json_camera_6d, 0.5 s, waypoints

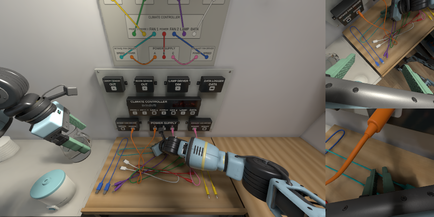R -49 232 670, -46 29 84, 77 -35 54, 13. L -268 94 363, 30 65 70, 58 46 -68, 110. Base. Head 0 34. Camera 580, 0 -83 -55
{"right": {"position": [-0.049, 0.232, 0.670], "rotation": [-0.452, -0.890, 0.056, 0.765, -0.355, 0.537], "gripper": 0.013}, "left": {"position": [-0.268, 0.094, 0.363], "rotation": [0.758, -0.607, 0.238, 0.577, 0.456, -0.678], "gripper": 0.110}, "base": [0.000, 0.000, 0.000], "head": [0.002, 0.587]}

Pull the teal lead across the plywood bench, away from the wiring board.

{"right": {"position": [-0.051, 0.234, 0.669], "rotation": [-0.451, -0.890, 0.057, 0.763, -0.352, 0.542], "gripper": 0.000}, "left": {"position": [-0.268, 0.093, 0.363], "rotation": [0.758, -0.607, 0.238, 0.577, 0.456, -0.678], "gripper": 0.110}, "base": [0.000, 0.000, 0.000], "head": [0.002, 0.586]}
